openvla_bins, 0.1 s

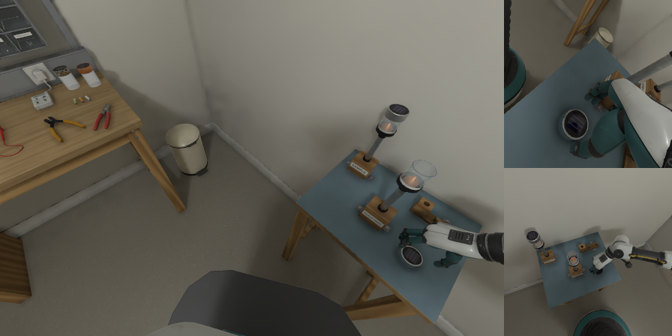R 472 237 575, 2 62 79, -76 -50 41, 74, tips 15 3 124, 24 91 126, 6 91 125, -10 40 66, -21 39 59. Base. Camera 1411, -2 -62 -79

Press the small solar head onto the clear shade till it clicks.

129 132 134 128 128 128 168 128 128 128 128 128 128 128 128 128 128 128 128 128 128 128 128 128 128
